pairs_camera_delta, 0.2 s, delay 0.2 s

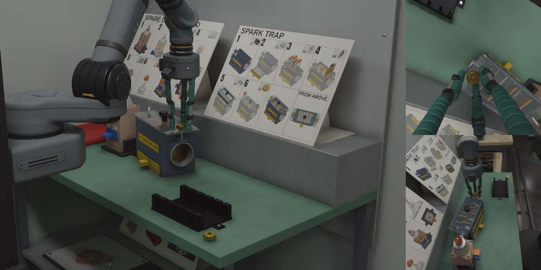R -60 -30 1729, -1 96 29, -94 9 -32, 36. Camera 625, 1 -96 -29

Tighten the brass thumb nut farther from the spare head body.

position x=+0 y=+0 z=+0 rotation rx=+0.4 ry=-52.0 rz=-15.0
